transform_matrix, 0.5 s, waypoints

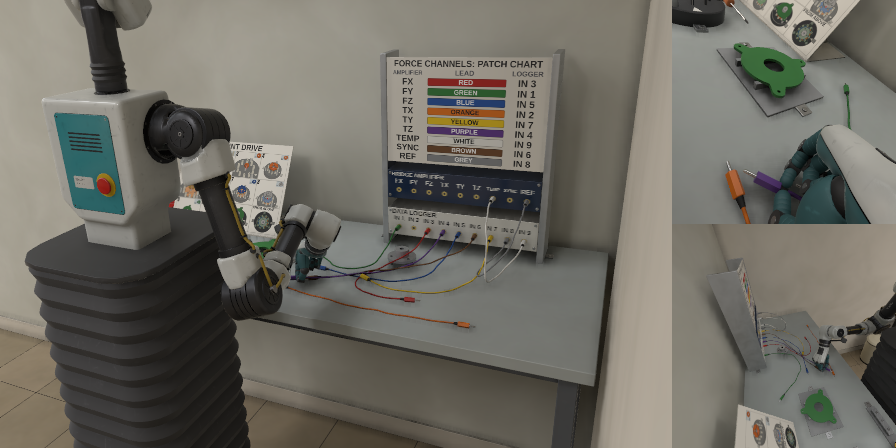R 337 -198 10, -14 22 -96, 84 55 0, 0, tips 18 36 106, 19 53 108, 7 44 64, -10 41 58, -22 41 52. Base. Camera -933 -920 736, 84 40 -36, 41 -91 -5
matrix: -0.526 0.838 -0.143 0.337 0.809 0.545 0.220 -0.198 0.262 -0.001 -0.965 0.010; gripper: 0.000; thumb: 0.018 0.036 0.106; index: 0.019 0.053 0.108; middle: 0.007 0.044 0.064; ring: -0.010 0.041 0.058; little: -0.022 0.041 0.052
base: 0.000 0.000 0.000

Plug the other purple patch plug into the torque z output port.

matrix: -0.368 0.926 -0.080 0.364 0.893 0.376 0.247 -0.246 0.258 0.020 -0.966 0.103; thumb: 0.018 0.039 0.105; index: 0.020 0.049 0.106; middle: 0.007 0.044 0.065; ring: -0.010 0.042 0.058; little: -0.022 0.041 0.053
